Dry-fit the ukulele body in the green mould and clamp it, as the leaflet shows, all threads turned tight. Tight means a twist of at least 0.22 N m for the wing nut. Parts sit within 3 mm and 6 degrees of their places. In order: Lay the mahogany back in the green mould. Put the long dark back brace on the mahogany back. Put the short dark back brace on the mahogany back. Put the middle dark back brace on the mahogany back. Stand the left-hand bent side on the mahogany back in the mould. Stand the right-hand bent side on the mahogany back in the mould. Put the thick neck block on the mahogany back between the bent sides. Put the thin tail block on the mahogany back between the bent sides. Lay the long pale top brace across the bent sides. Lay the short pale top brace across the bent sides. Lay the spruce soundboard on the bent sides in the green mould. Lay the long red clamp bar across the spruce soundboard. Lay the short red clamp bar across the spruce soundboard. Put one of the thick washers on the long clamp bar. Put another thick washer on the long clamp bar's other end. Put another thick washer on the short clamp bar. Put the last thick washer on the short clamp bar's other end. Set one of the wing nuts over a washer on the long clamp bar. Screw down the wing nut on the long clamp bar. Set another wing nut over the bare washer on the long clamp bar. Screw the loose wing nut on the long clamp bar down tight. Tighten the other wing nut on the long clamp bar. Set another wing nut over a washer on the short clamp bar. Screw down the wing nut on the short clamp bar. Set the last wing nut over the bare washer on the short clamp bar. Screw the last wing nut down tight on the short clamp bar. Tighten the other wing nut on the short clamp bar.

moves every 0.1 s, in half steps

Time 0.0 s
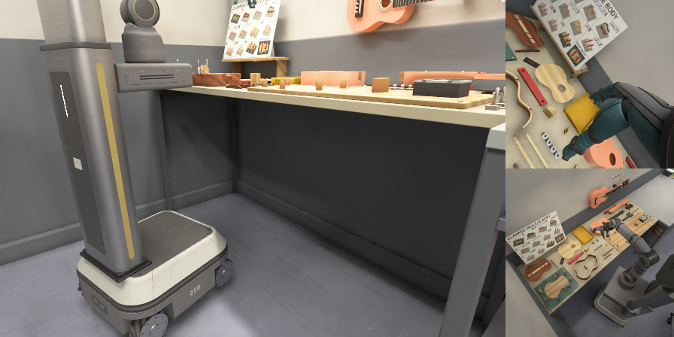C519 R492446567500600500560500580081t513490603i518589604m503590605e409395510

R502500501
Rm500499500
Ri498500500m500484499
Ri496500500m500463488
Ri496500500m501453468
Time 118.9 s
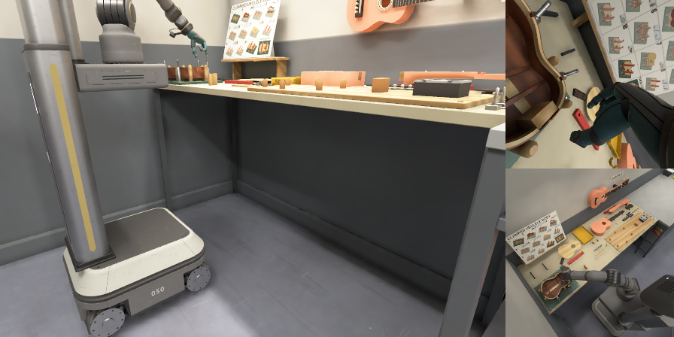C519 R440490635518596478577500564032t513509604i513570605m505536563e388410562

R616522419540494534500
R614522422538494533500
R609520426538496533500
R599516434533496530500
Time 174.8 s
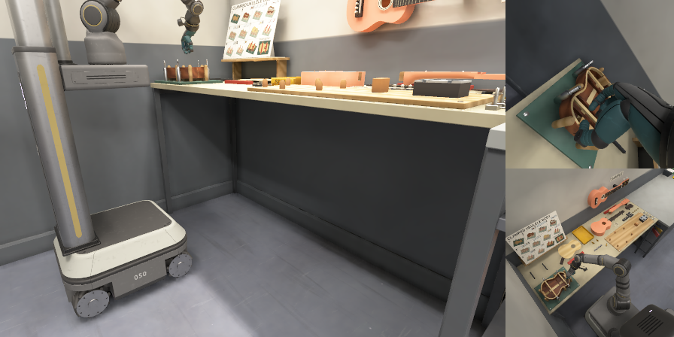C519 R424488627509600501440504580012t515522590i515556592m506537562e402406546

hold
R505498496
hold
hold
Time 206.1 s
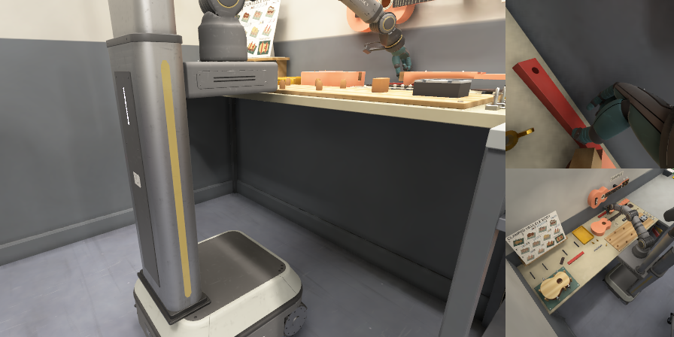C519 R636514527526596489577486562025t513513605i512565606m505536562e538440489

R498540499
R500532500
R500522500
R501510498
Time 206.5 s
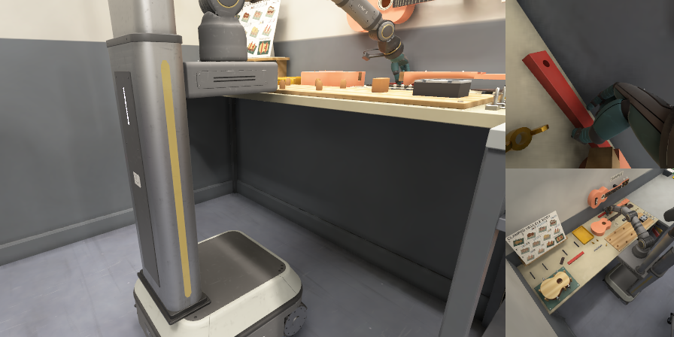C519 R636518527526596489577486562025t513513605i512565606m505536562e539443489

hold
Rt500501500
hold
hold
R501508498
hold
R503510499
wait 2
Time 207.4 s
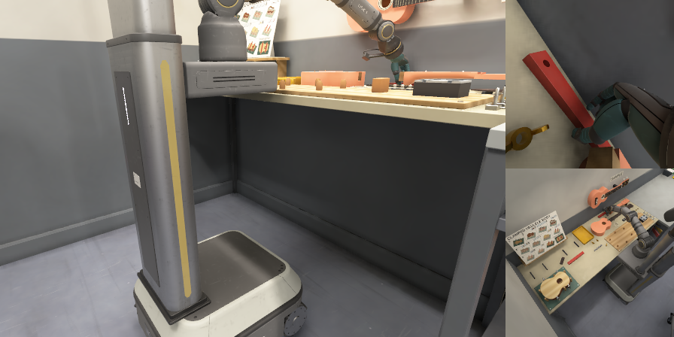C519 R636518527526596489577486562025t513513604i512565606m505536562e539443489

R502510497t499501500
Rt499502500
hold
Rt500505500i500494500
hold
Rt501504500i500493499
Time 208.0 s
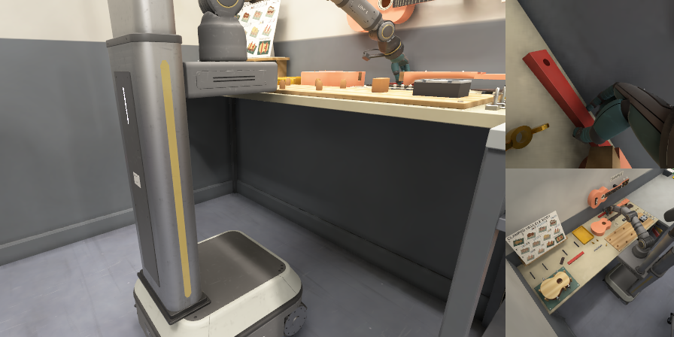C519 R636519527526596489577486562021t512515604i513561606m505536562e539443489

Rt501504500i500493499
Rt501504500i500494500
Rt501504500
Rt501503500i501498500
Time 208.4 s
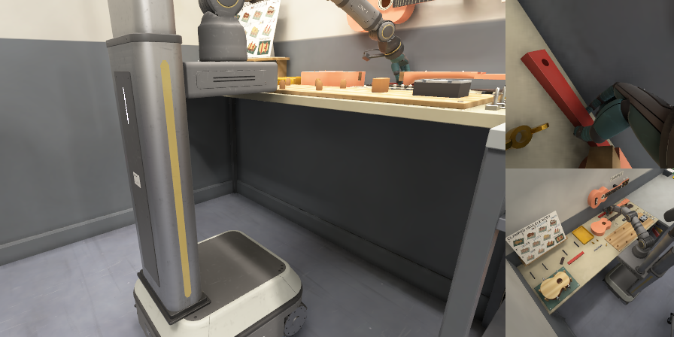C519 R636519527526596489577486562016t512517604i512556606m505536562e539443489

Rt502511498i502490497m500500498
Rt502518496i503483494m500500497
Rt503521494i503482493
R502502501t503522494i503481493m500500497
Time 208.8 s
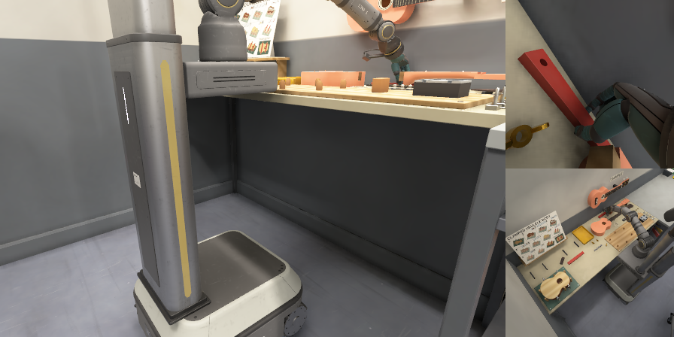C519 R636519526526596489577486562014t512519604i514554605m505536560e539443489

R500490500t503521494i502482493
R495470504502498501500m500500497
R486446510503494499500t502518495i500484494
R467428522506486499500t502512498i500490497m500500497
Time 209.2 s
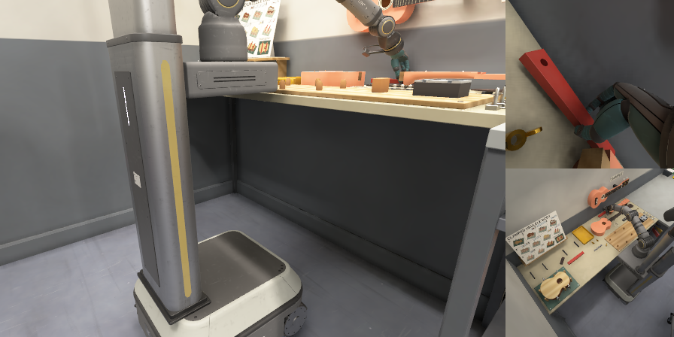C519 R635514528526596491576486563014t512519604i513554605m505537556e539440488

R441426539507476500500t502511498i501491498
R418430553509466501500t502513497i502489497m500500498
R397440564510458499500t501515497i502486496m500501498
R385452568510454499500t501517496i502484495
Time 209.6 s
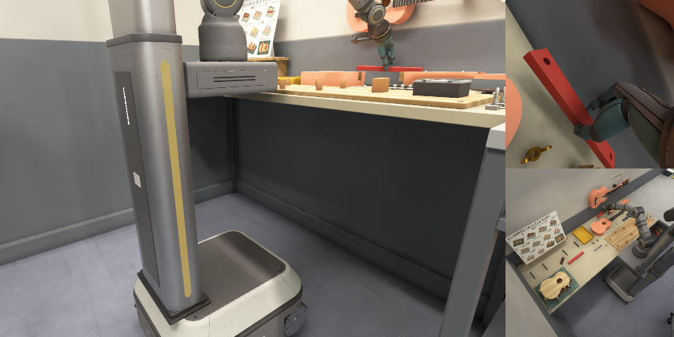C519 R625505535527596498566483573014t513519604i513555605m505537554e535428481

R378464568508452498500t502519495i503482494
R375470569508450498500t502521494i504481493
R374472568509448496500
R375472566508446495500
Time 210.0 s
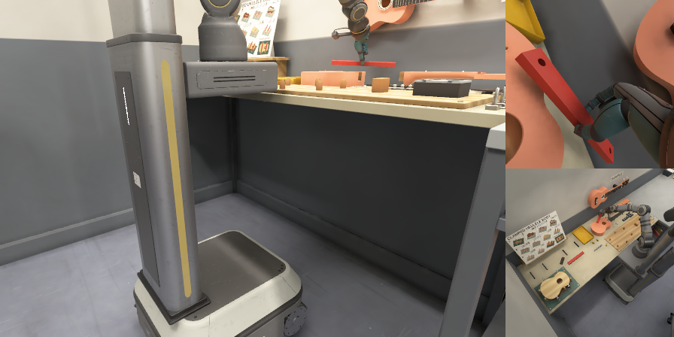C519 R602499548527595512540477589014t512520604i516554606m505538553e533421471

R375470566508446495500t502520494i500480492
R376468567508446495500
R376468567509446496500
R378468568508444498500
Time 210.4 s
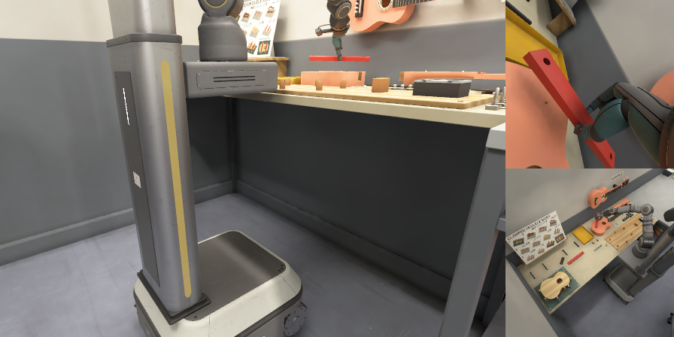C519 R582494559525594523512473596014t513519604i512554605m505537553e533421464

R379466566508444498500e507510493
R381466567508446498500
R379468566508446498500
R381468567508446498500
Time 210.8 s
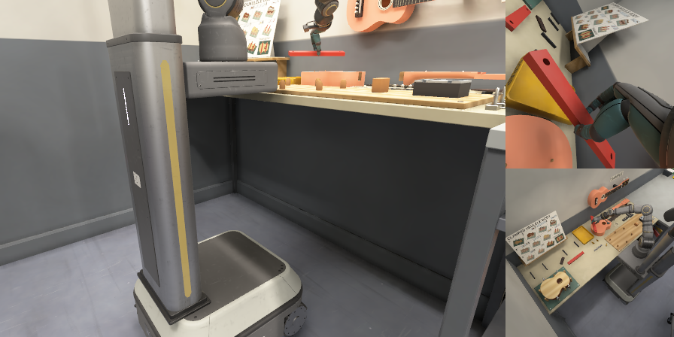C519 R563489571518592534482469593014t513519604i512554605m505537553e534422464

R381468567507446500500
R381466567509446501500
R381466567509448501500
R391470562509452501500
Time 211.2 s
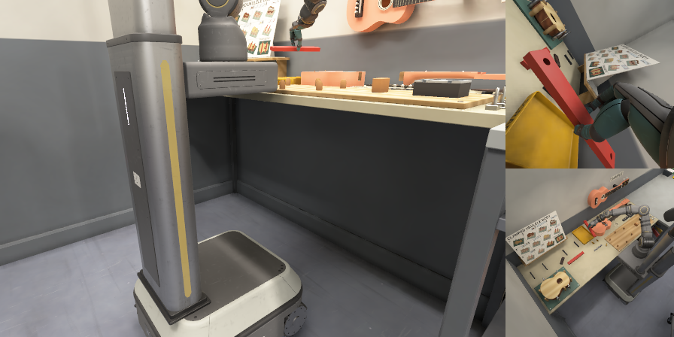C519 R543483582507591542455465583014t513519604i512554605m505537553e536426469

R409474552506460501500
R436482536504470500500
R464488520
R486494508502492501500
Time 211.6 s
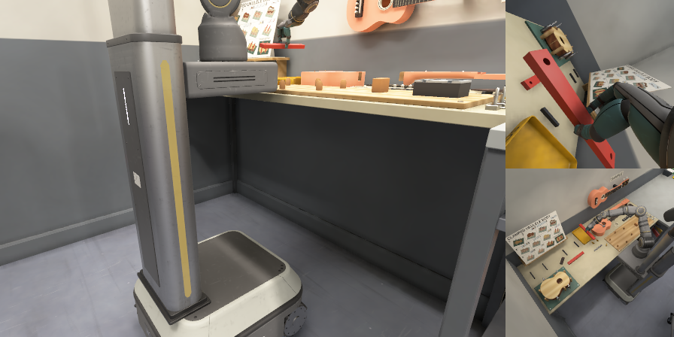C519 R533481588500590544443464574014t513519604i512554605m505537553e537428475

hold
hold
hold
hold
B499504500
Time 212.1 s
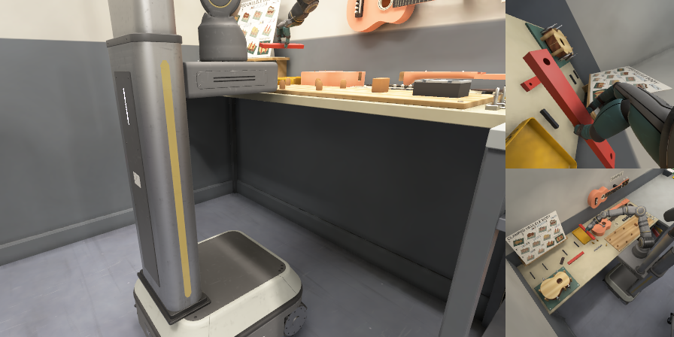C519 R532480589499590544443463573014t513519604i512554605m505537553e537429475

B497510500
B494517500
B491524500
B489531500
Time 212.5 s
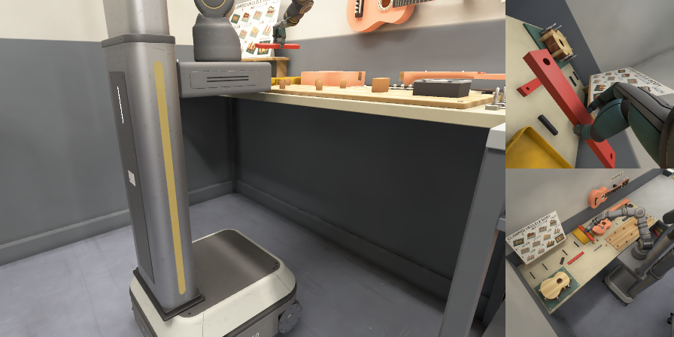C519 R527481592499590545443463573014t513519604i512554605m505537553e531429479

B487537500
B485543501
B483548501
B482553500
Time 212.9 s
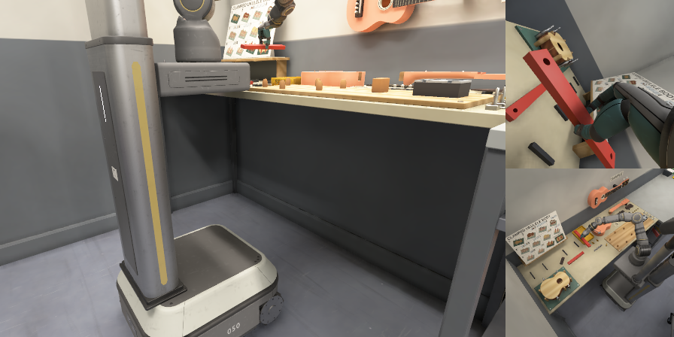C519 R510481602499590545443463573014t513519604i512554605m505537553e515429489

Rt501520494 B480557500
B479561501
B477564501
B477566500
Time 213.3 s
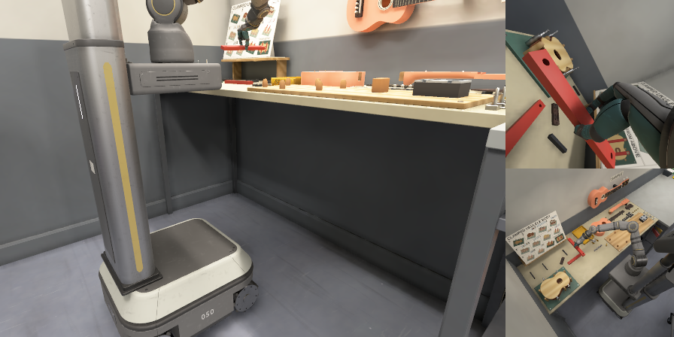C519 R487481617499590544443463573014t512519604i512554605m505537553e492429504

B476568500
B476569501
B476569501
B476568500
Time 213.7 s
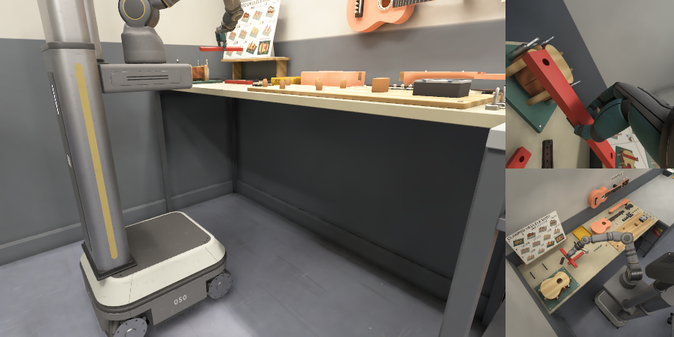C519 R463481632499590544442463573014t512519604i512554605m505537553e465429521

B476567500
B477565501
B479562501
B480558500
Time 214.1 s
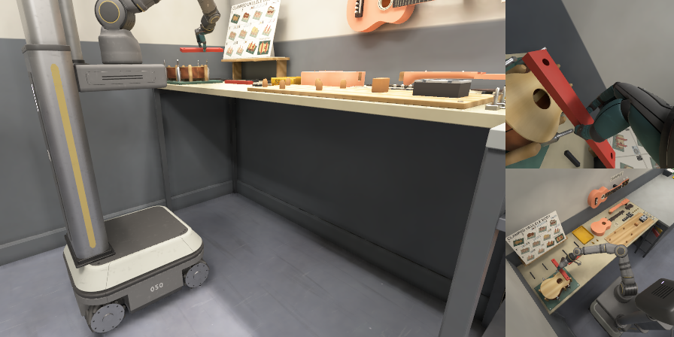C519 R434481650499590544442463573014t512519604i512554605m505537553e440429537

B481554500
B483549501
B485544501
B487538500
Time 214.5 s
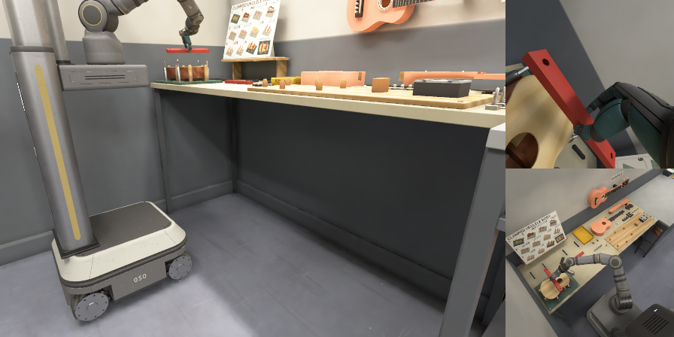C519 R415481662499590544442463573014t512519604i512554605m505537553e420429549

B488532500
B491525500
B493518500
B496512500
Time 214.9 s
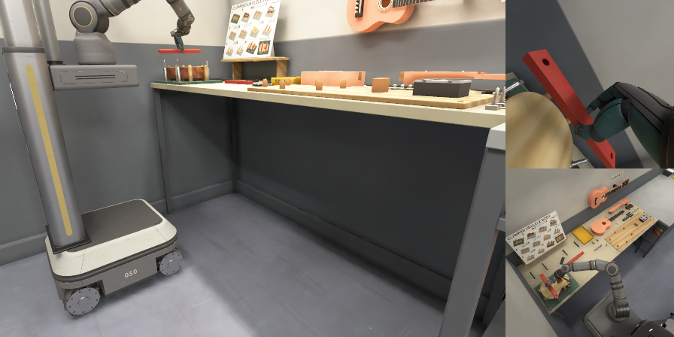C519 R405480668499590544442463573014t512519604i512554605m505537553e410429555

hold
hold
hold
hold
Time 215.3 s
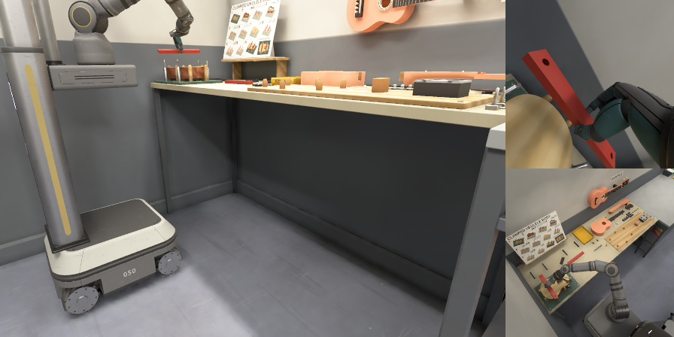C519 R404481669499590544442463573014t512519604i513554605m505537553e409429556

Rt500520494
hold
hold
R502514504485498491500
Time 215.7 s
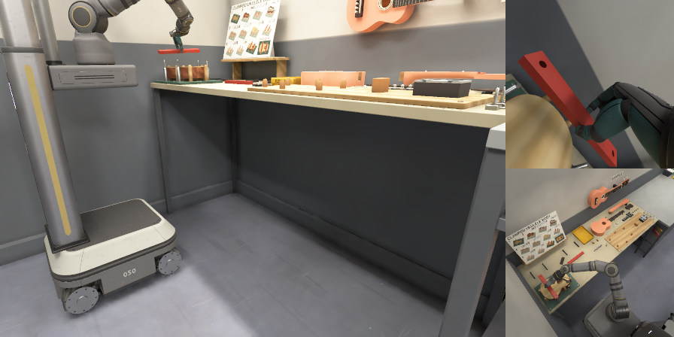C519 R404481669499590544442463573014t511520604i513554605m505537553e409429556

R505528508469496481500
R506536513462494474500
R507534511462494474500
R506522509474498481500
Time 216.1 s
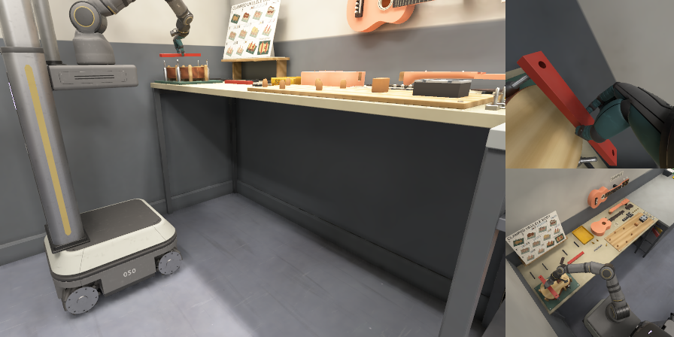C519 R405486670508596528437483576014t510520604i513554605m505537553e403424565

hold
hold
R501498498t503520494
hold
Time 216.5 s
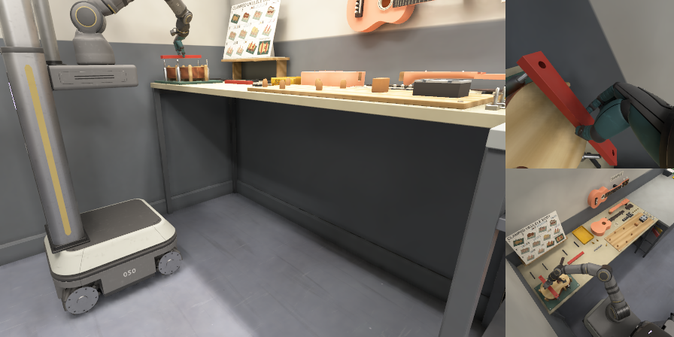C519 R405488671512597522436491577014t510520604i513554605m505537553e401423569

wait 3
R501498498
hold
hold
R502502497499504502500
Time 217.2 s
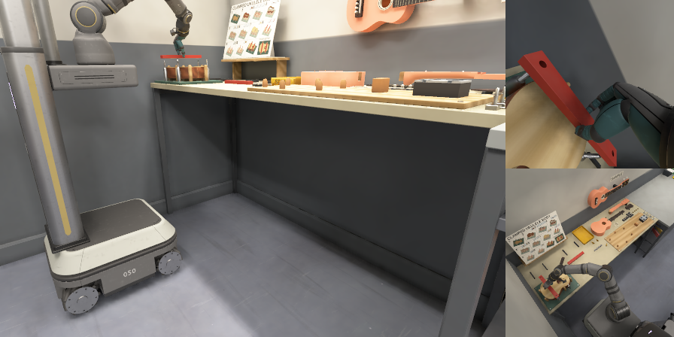C519 R405488670512597522436491577014t511520604i513554605m505537553e401423568

R502508497498508503500
R501512498
R498514499
R498512499
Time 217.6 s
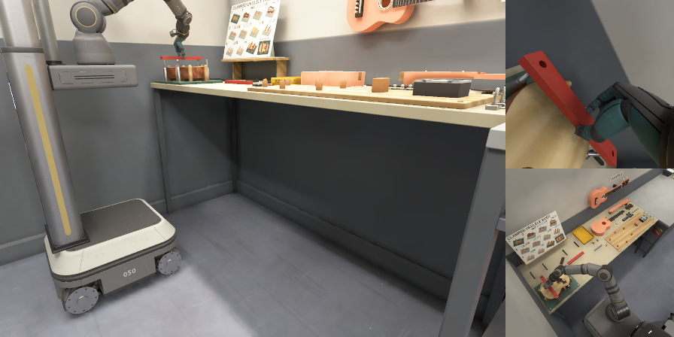C519 R405489670511597521439490579014t511520604i513554605m505537553e401423569

R499510497t504520494
R501506498
hold
hold
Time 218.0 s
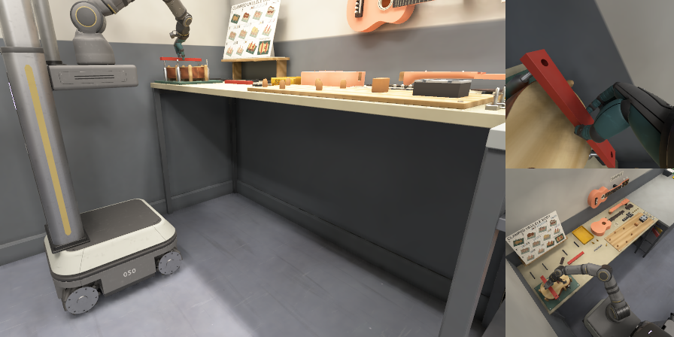C519 R405491670511597521439490579014t512519604i513554605m505537553e401423569

hold
R501518498501498498500
R501536498500496496500
R499544497
R499538497
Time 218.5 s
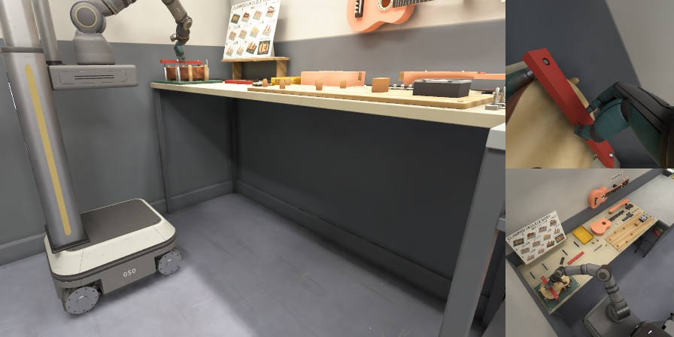C519 R405495670513597521438491578014t512519604i513554605m505537553e402425569

R501524498
hold
Rt501514497i502487496
Rt501509498i502492497
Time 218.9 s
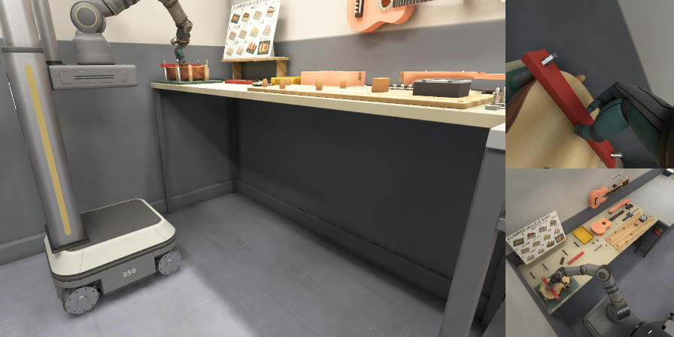C519 R405498670513597521438492578014t512519604i513554605m505537553e403426570

hold
hold
Rt500505499i500495499
Rt499500500i499500500
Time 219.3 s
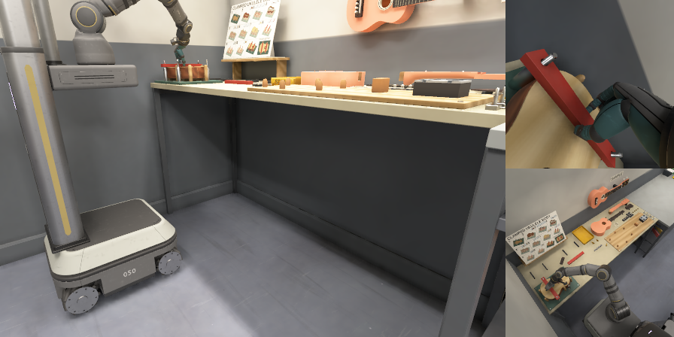C519 R405498670513597521438492578016t512518604i513556605m505537553e403426570

Rt500499500i500501500
Rt500498500i500501500
Rt500498500i500502500
Rt500497500i500502500
Rt501495500i500507500m500499503
Rt501497500m500499506
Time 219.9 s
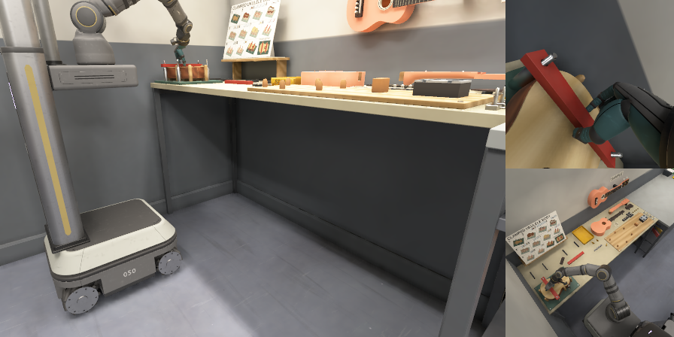C519 R405498670513597521438492578021t512515604i513560605m505537554e403426570

Rt501499500m500499507
Ri500502500m500500505
R500488500m500500504
R500468500
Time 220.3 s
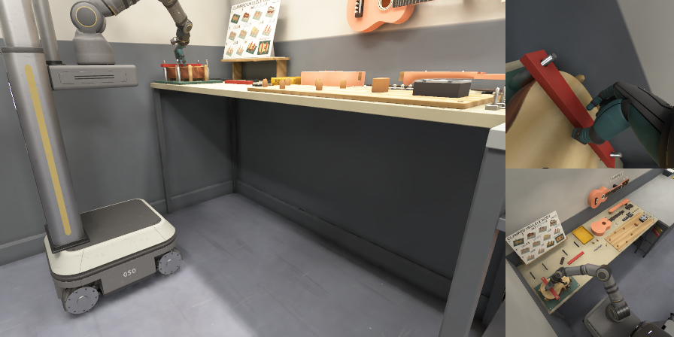C519 R405498670513597521438492578024t513513604i513564605m505536561e403426570

R500448500
R501434498
R501440498
R501460498
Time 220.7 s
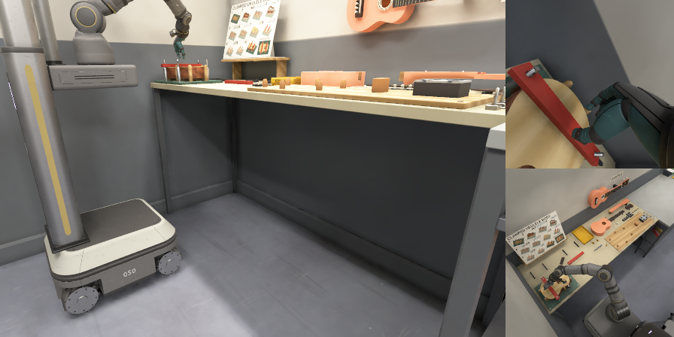C519 R405488670513597521438492578024t513513604i513564605m505536562e401422569

hold
hold
hold
hold
R525504482499514502500
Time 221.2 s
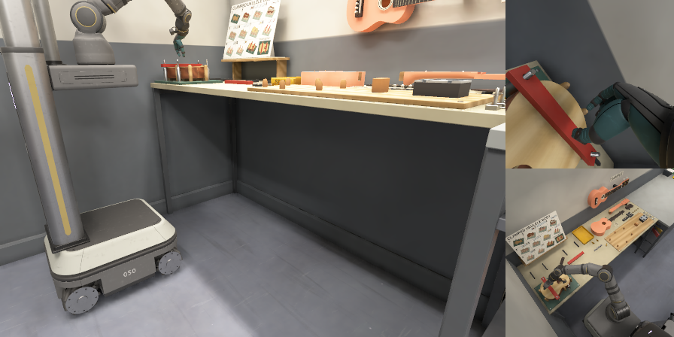C519 R405487670513597521438492578024t513513604i513564605m505536562e400421568

R551510463496528502500
R581516442495546504500
R600520430494556506500
R612524421493564507500
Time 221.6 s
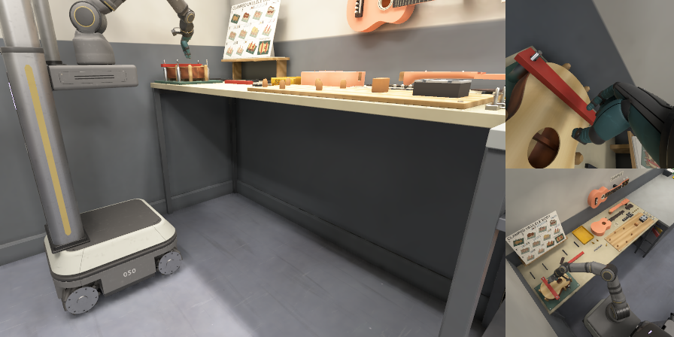C519 R418490661515598515459492591024t513513604i513564605m505536562e400418563

R616526419493566507500
R618526420492568509500
R617528422495568509500
R618530423496568510500
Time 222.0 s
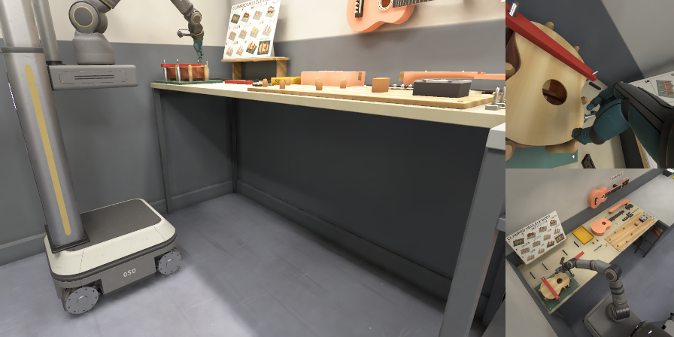C519 R437494647514599506496495600024t513513604i513564605m505536562e398415558

R619534425496568510500
R622536427496566510500
R621536429498566511500
R623538430499568509500
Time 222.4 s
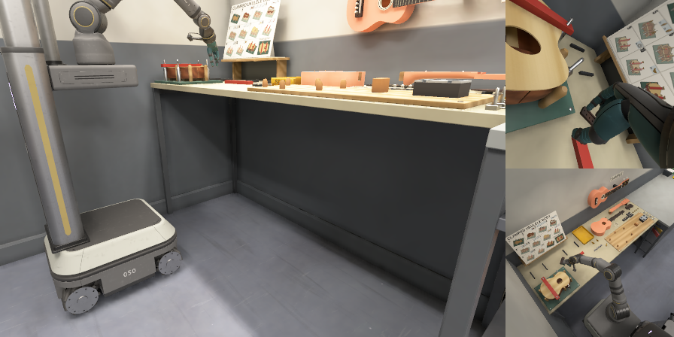C519 R453500637509600500529497596024t513513604i513564605m505536562e399416559

R623538430501568510500
R620538431501568510500
R618538432504566509500
R602532441503556507500
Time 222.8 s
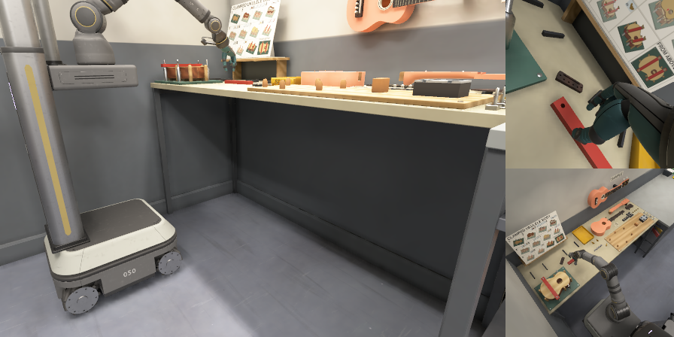C519 R473506625502600499563499578024t513513604i513564605m505536562e402421563

R581526453502544504500
R550516472501528503500
R526508485
hold
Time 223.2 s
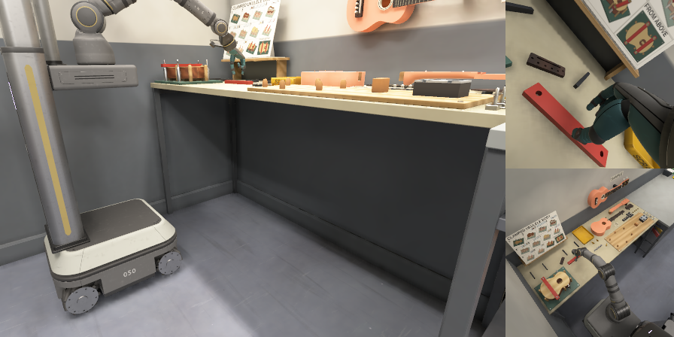C519 R483509619500600500577500564024t513513604i513564605m505536562e405426566

hold
hold
hold
R498510496500502500500
R497522493
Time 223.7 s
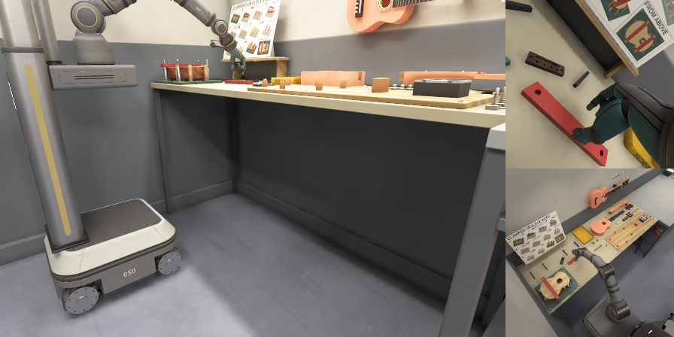C519 R483510619500600500577500563024t513513604i513564605m505536562e405426566

R495538492
R498548496500502500500
R499546497
R500538500
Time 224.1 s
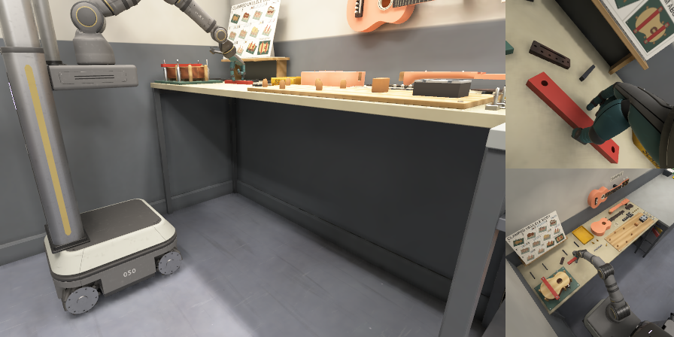C519 R483517618500600500578500562024t513513604i513564605m505536562e406429566

hold
hold
R500504500
hold
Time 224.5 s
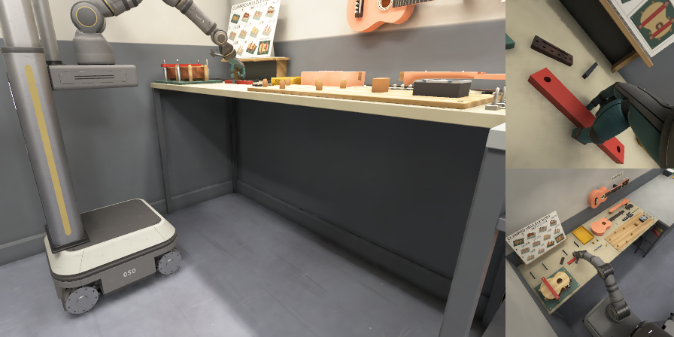C519 R483519618500600500578500562024t513513604i513564605m505536562e407430566

hold
hold
Rt500505500i500496500
R499498497
Rt500505500i500495500
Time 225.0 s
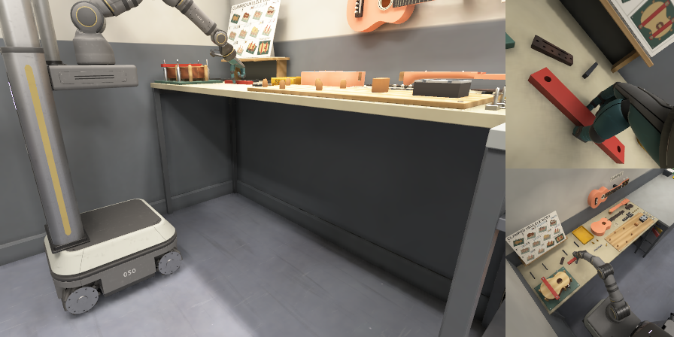C519 R483519618500600500578500562019t513517604i513561605m505536562e407430566

Rt500504500i500496500
Rt500504500i500496500
Rt500504500i500496500
Rt499500500i500499500
R500500500t500507498i501493498m500500499
Rt501515496i502485496m500500497
Rt502520494i503481494
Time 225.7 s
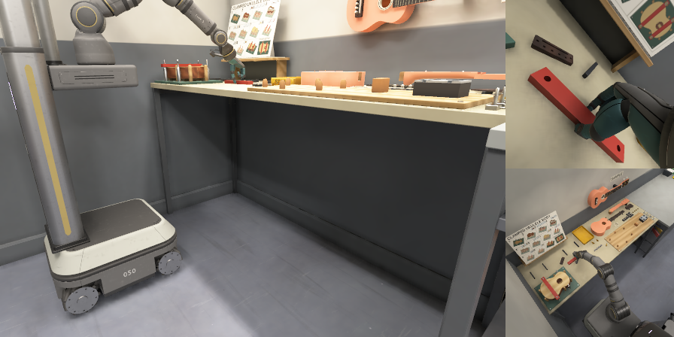C519 R483519618500600500578500562013t513521604i513557605m506536560e407430566

Rm500500497
Rt502520494i503481494m500500497
hold
Rm500500497
hold
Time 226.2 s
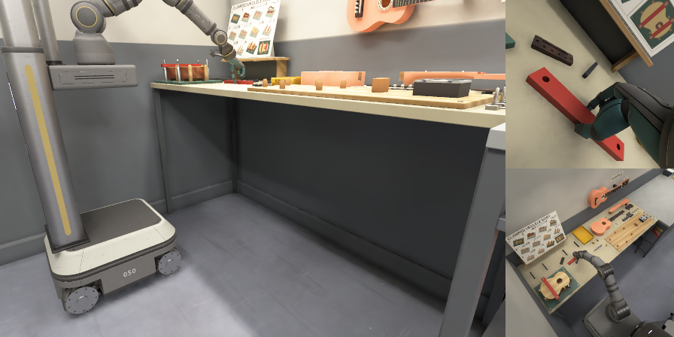C519 R483519618500600500578500562012t513521604i514556605m506536556e407430566

hold
Rm500500498
hold
hold
Rm500501499
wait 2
R500494500
R500484500
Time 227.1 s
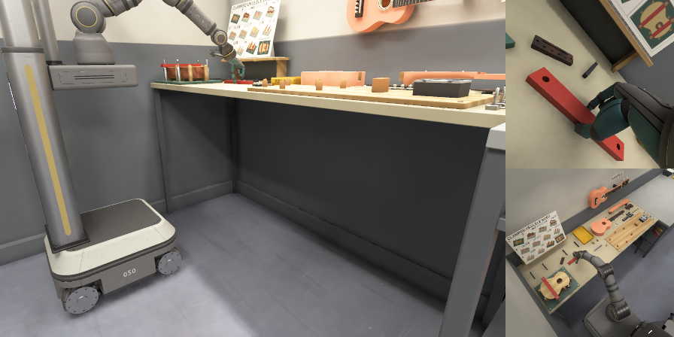C519 R483519618500600500578500562013t513522604i514556605m506537553e407430566

R500472500
R500458500t503520494
R500458500
hold
